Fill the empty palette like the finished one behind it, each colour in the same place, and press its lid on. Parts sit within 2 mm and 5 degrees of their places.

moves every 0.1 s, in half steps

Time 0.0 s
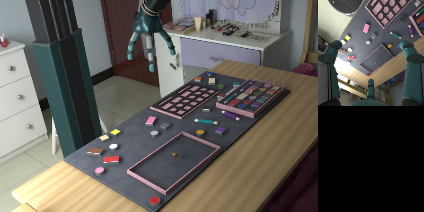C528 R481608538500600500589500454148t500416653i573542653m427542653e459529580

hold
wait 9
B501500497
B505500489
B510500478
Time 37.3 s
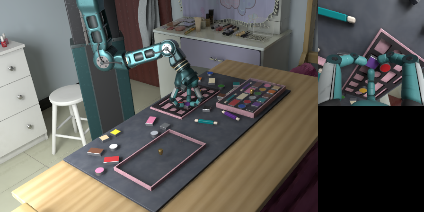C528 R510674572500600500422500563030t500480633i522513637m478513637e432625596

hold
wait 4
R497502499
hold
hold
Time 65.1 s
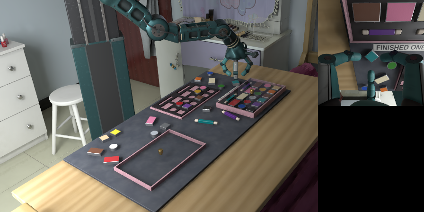C528 R566671621500600500405500469049t500466640i528516637m472516637e485602606

Rt500504498i495497498m505497498
Rt500501499i500500499m500500499
Rt500502499i497498497m503498497
Rt500498500i503501500m497502500
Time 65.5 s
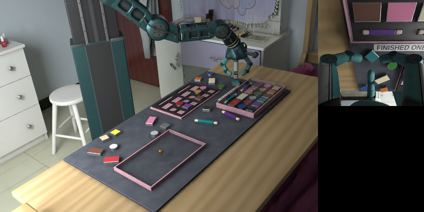C528 R567670622500600500405500469044t500469638i526515636m474515636e485602606

Rt500499499
hold
R499500498
R497508499500502500500
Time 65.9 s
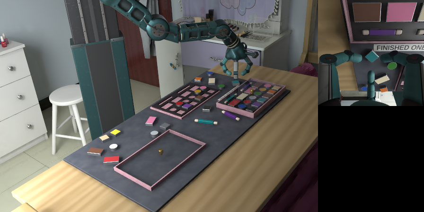C528 R566671621500600500405500469048t500468637i528516636m472516636e485602606

R496518498500504500500
R497526499
R500526500t500502500i498499500m503498500
R500522500t500508500i493496500m508496500
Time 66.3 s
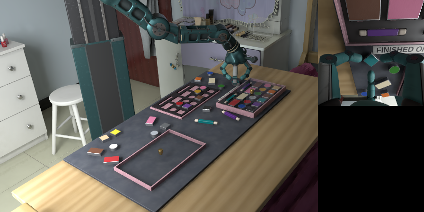C528 R566676621500600500405500470045t500469637i527516636m473515636e486601606

R500518500t500511500i490494500m510494500
R500510500t500506500i491495500m506497500
Rt500503500i496497500m499500500
Rt500499498i498499498m503499498
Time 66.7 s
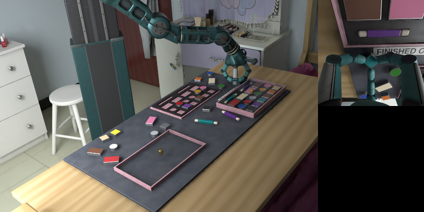C528 R566678621500600500405500470032t500477637i521512638m478513637e487600607

Rt500502497i495497496m507496496
Ri494497495
Ri495497497m506497498
Ri494496496m507496497
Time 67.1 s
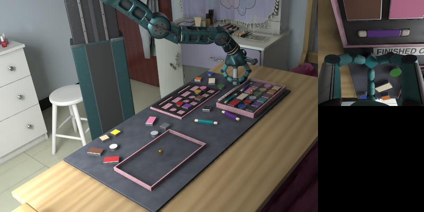C528 R566678621500600500405500470032t500476636i521512636m479512636e487600607

Rt500504498i493496496m508496497
hold
R500500500m508495496
R500494500i492495495
R500488500t500505497i491495495m509495495
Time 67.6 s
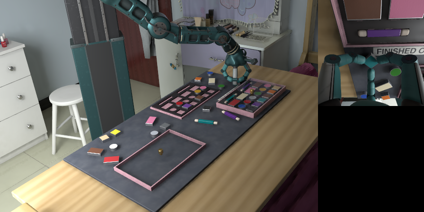C528 R566677621500600500405500470031t500476636i521512636m479512636e487600606

R500478500
R500472500
R500478500
R500486500
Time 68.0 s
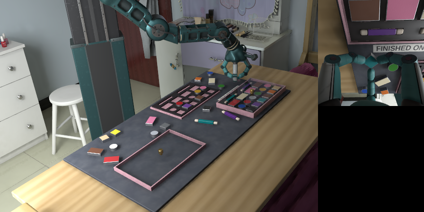C528 R566673621500600500405500470031t500476636i521512636m479512636e485602606

hold
hold
hold
hold
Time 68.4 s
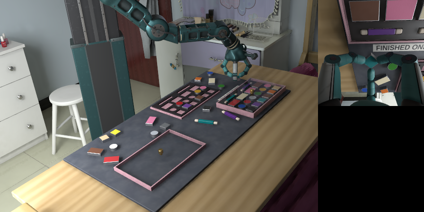C528 R566672621500600500405500470031t500476636i521512636m479512636e485602606

R490490492500498500500
R476482482500492500500
R453480461500480500500
R429480441501466502500
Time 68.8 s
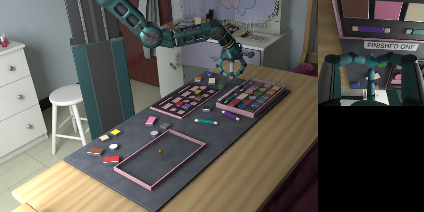C528 R561669617500600500407500463031t500476636i521512636m479512636e478608603

R413486428501456502500
R407490422499450503500
R403496420501450504500
R403502420501450504500
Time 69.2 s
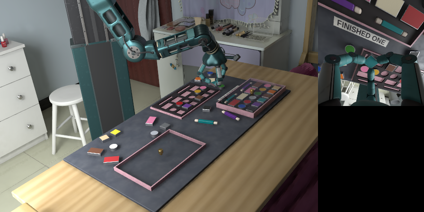C528 R538666598499600500429499430031t500476636i521512636m479512636e463617594

R405508423501450504500
R409512426502454503500
R423518436502466503500
R438524449499476503500
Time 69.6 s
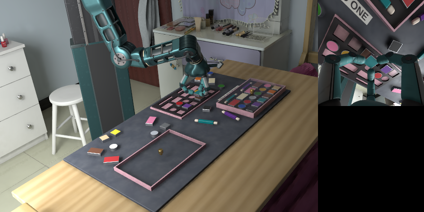C528 R519669584498600501453500412031t500476636i521512636m479512636e451621589

R462526467499488503500
R479524483
R493516493
R498508497
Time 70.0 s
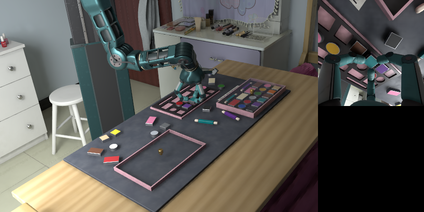C528 R515674580497600501455499410031t500476636i521512636m479512636e448622589

hold
R500502500
hold
Ri492495495m510494494
hold
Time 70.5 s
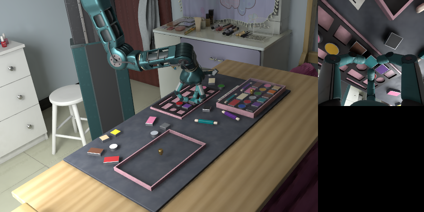C528 R515674580497600500455499411031t500476636i521512636m479512636e448622589

hold
R500500500500498500500
R499500498
R499504498
R500508500
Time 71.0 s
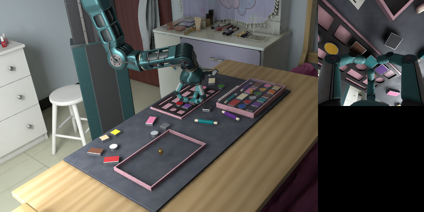C528 R515674580497600500456499410031t500476636i521512636m479512636e448622589

hold
hold
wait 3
Rt500502499i496497498m505497497
R500500500t500500499i499500500m501500500
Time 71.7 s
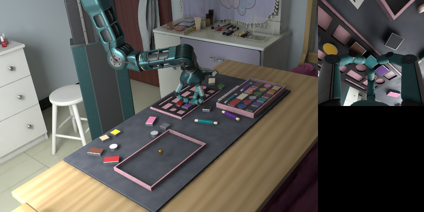C528 R515675580497600500456499410031t500476636i521512636m479512636e448622589

Rt500499500i501500500m499500500
Rt500498500i502501500m498501500
Rt500498500
Ri502501500
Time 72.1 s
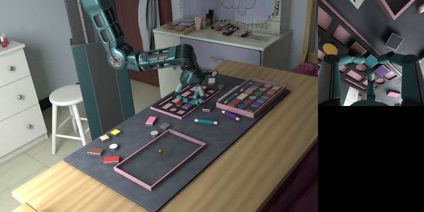C528 R515675580497600500456499410034t500475636i522512637m478513636e448622589

R500496500t500499501
R500486500
R502478496t500495501i504503500m496502500
R507472493500498500500t500495500
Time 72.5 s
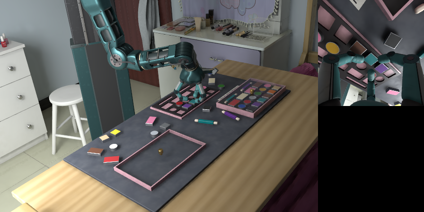C528 R515672580497600500456499410039t500472637i524514637m476514636e449622588

R522470483499494498500
R543474467501490497500
R552490459501488497500
R549508461501490497500
